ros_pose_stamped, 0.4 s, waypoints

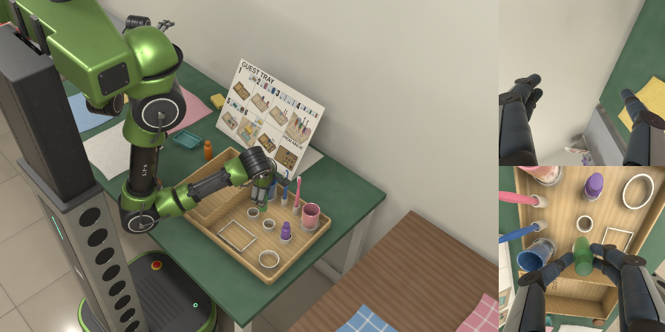R 361 -299 142, 0 1 -100, -94 -34 0, 21, tips 0 -20 145, 12 20 146, -12 18 146. L 628 537 236, 85 33 -40, -42 -3 -91, 118, tips 0 68 146, 12 -67 147, -12 -67 147. Base. Camera -362 -972 1312, 49 49 -72, 72 -70 0
right_pose: {position: {x: 0.3610, y: -0.2994, z: 0.1421}, orientation: {x: -0.817, y: 0.576, z: 0.002, w: 0.003}}
right_gripper: {position: 0.0213}
right_thumb: {thumb_x: 0.0000, thumb_y: -0.0196, thumb_z: 0.1451}
right_index: {index_x: 0.0115, index_y: 0.0196, index_z: 0.1464}
right_middle: {middle_x: -0.0115, middle_y: 0.0181, middle_z: 0.1463}
left_pose: {position: {x: 0.6281, y: 0.5373, z: 0.2361}, orientation: {x: -0.661, y: 0.515, z: -0.278, w: 0.470}}
left_gripper: {position: 0.1183}
left_thumb: {thumb_x: 0.0000, thumb_y: 0.0681, thumb_z: 0.1457}
left_index: {index_x: 0.0115, index_y: -0.0673, index_z: 0.1470}
left_middle: {middle_x: -0.0115, middle_y: -0.0672, middle_z: 0.1470}
base: {forward: 0.0000, left: 0.0000, turn_left: 0.000}

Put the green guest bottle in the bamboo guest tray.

right_pose: {position: {x: 0.3646, y: -0.3282, z: 0.1071}, orientation: {x: -0.795, y: 0.606, z: -0.003, w: 0.001}}
right_gripper: {position: 0.0063}
right_thumb: {thumb_x: 0.0000, thumb_y: -0.0095, thumb_z: 0.1421}
right_index: {index_x: 0.0115, index_y: 0.0108, index_z: 0.1436}
right_middle: {middle_x: -0.0115, middle_y: 0.0105, middle_z: 0.1436}
left_pose: {position: {x: 0.6280, y: 0.5372, z: 0.2362}, orientation: {x: -0.661, y: 0.515, z: -0.278, w: 0.470}}
left_gripper: {position: 0.1180}
left_thumb: {thumb_x: 0.0000, thumb_y: 0.0680, thumb_z: 0.1458}
left_index: {index_x: 0.0115, index_y: -0.0671, index_z: 0.1470}
left_middle: {middle_x: -0.0115, middle_y: -0.0671, middle_z: 0.1471}
base: {forward: -0.0001, left: 0.0001, turn_left: 0.000}
